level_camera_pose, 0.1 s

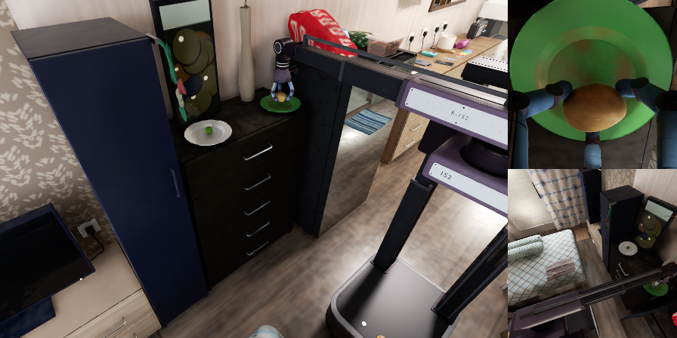R 134 637 1347, 0 100 0, 10 0 -100, 51, tips 0 -33 146, 32 19 146, -26 15 146. Camera 1719, 0 64 77, 100 1 0
R534659587500600500510500400051t500500500i500500500m500500500

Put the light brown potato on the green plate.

R534665587500600500510500400036t500511496i484490495m515492494
